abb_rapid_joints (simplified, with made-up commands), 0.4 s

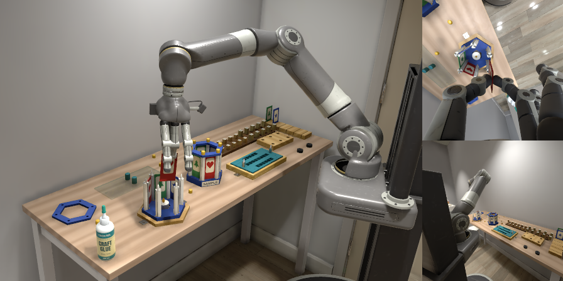R joints 19 45 73 81 -67 94 -102, 598 279 232, 0 12 -99, -58 81 10, 0, tips 0 -12 175, 30 95 176, 0 8 178, -30 95 176. Torso joints 646. Base. Camera 173 1352 788, 25 -88 -40, -96 -29 4
MoveAbsJ [18.6,45.1,72.9,81.1,-66.7,94.2,-101.7], v10, fine, tool0;
g_MoveTo 0.0;
Set_thumb [0.0,-12.5,175.2];
Set_index [30.3,94.9,176.4];
Set_middle [0.0,7.7,177.7];
Set_ring [-30.3,95.0,176.4];
Set_torso [646.0];
Set_base [0.0,0.0,0.0];

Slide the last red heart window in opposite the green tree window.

MoveAbsJ [18.8,45.9,72.6,82.2,-66.5,92.5,-100.6], v40, fine, tool0;
Set_thumb [0.0,-5.7,172.4];
Set_index [30.3,95.8,176.2];
Set_middle [0.0,-3.8,172.8];
Set_ring [-30.3,94.9,176.5];
Set_base [0.2,0.0,0.0];
